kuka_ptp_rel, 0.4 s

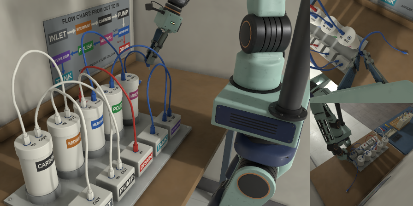R joints 54 18 28 127 30 35 -101, 436 -81 223, 28 34 -90, 76 -65 -1, 14. Torso joints 432. Base. Camera -118 866 626, 43 -77 -48, -87 -49 1

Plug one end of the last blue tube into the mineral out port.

PTP_REL {A1 3.15, A2 2.69, A3 6.70, A4 0.19, A5 12.73, A6 4.49, A7 -15.00}
GRIP(0.1)
